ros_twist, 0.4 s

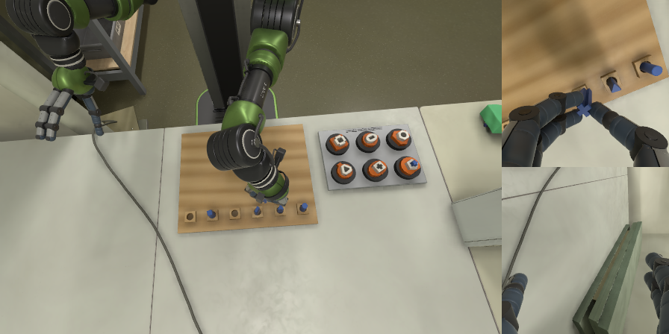R 460 -317 255, 82 -21 -53, 51 -13 85, 126, tips 0 -75 146, 12 74 147, -12 74 147. L 618 111 129, -3 -5 -100, 53 84 -6, 6, tips 0 13 145, 12 -11 146, -12 -10 147. Base. Camera 771 99 742, -36 -3 -93, 7 100 -6

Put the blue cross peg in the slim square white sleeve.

right_twist: {linear: {x: 0.000, y: 0.001, z: 0.000}, angular: {x: 0.00, y: 0.00, z: 0.00}}
right_gripper: {position: 0.126}
right_thumb: {thumb_x: 0.000, thumb_y: 0.000, thumb_z: 0.000}
right_index: {index_x: 0.000, index_y: 0.000, index_z: 0.000}
right_middle: {middle_x: 0.000, middle_y: 0.000, middle_z: 0.000}
left_twist: {linear: {x: -0.053, y: 0.234, z: 0.000}, angular: {x: -0.01, y: 0.00, z: 0.20}}
left_gripper: {position: 0.000}
left_thumb: {thumb_x: 0.000, thumb_y: 0.000, thumb_z: 0.000}
left_index: {index_x: 0.000, index_y: 0.000, index_z: 0.000}
left_middle: {middle_x: 0.000, middle_y: 0.000, middle_z: 0.000}
cmd_vel: {linear: {x: 0.000, y: 0.000}, angular: {z: 0.000}}
